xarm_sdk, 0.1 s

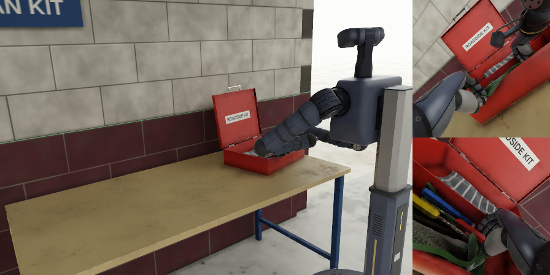R 631 -124 43, 18 4 -98, 96 22 19, 25, tips 15 26 124, 22 68 125, 3 65 125, -12 67 122, -27 70 109. L 476 41 106, 48 5 -88, -87 -9 -48, 0, tips 16 -45 122, 20 -58 125, 4 -56 124, -13 -53 122, -28 -54 109. Base. Camera -775 1374 697, 80 -54 -25, -56 -82 -4
right.set_servo_cartesian([631.1, -123.8, 43.0, 169.1, -0.1, 102.8])
right.set_gripper_position(224)
right.move_thumb(14.6, 26.3, 124.4)
right.move_index(21.5, 68.0, 125.0)
right.move_middle(3.4, 65.2, 125.1)
right.move_ring(-12.3, 67.3, 122.1)
right.move_little(-27.5, 69.9, 109.4)
left.set_servo_cartesian([475.6, 40.7, 106.4, -151.2, 0.0, -84.0])
left.set_gripper_position(0)
left.move_thumb(15.6, -44.6, 121.9)
left.move_index(20.5, -58.3, 125.3)
left.move_middle(3.7, -55.9, 124.3)
left.move_ring(-12.6, -52.7, 121.7)
left.move_little(-28.0, -54.0, 109.4)
base.move(0.0, 0.0, 0.0)

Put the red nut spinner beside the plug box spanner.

right.set_servo_cartesian([632.1, -124.9, 37.6, 174.1, 0.1, 102.8])
right.set_gripper_position(240)
right.move_thumb(14.7, 26.2, 124.4)
right.move_index(21.5, 67.9, 124.9)
right.move_middle(3.3, 68.3, 125.8)
right.move_ring(-12.3, 67.4, 122.0)
right.move_little(-27.5, 70.0, 109.5)
left.set_servo_cartesian([477.1, 40.7, 105.4, -151.3, 0.0, -84.0])
left.move_thumb(16.3, -53.9, 118.2)
left.move_index(20.0, -49.1, 122.1)
left.move_middle(4.1, -53.8, 123.1)
left.move_ring(-12.6, -53.3, 121.7)
left.move_little(-28.0, -54.5, 109.4)
base.move(0.1, 0.0, 0.0)
